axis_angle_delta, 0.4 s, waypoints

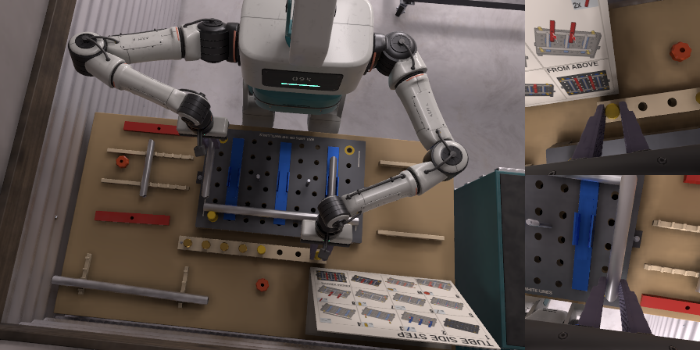R 276 -241 932, 0 4 -100, -2 -100 -4, 22. L 571 96 885, 34 0 -94, -1 -100 0, 24. Base. Camera 649 -53 2110, -24 -3 -97, -8 100 -1

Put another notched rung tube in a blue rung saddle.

right position: 0.1 15.4 1.9; rotation: -1.00 -0.02 0.09 1.3; gripper: 0.0
left position: 0.0 0.0 0.0; rotation: -0.84 -0.52 -0.17 0.1; gripper: 0.0
base: 0.0 0.0 0.0
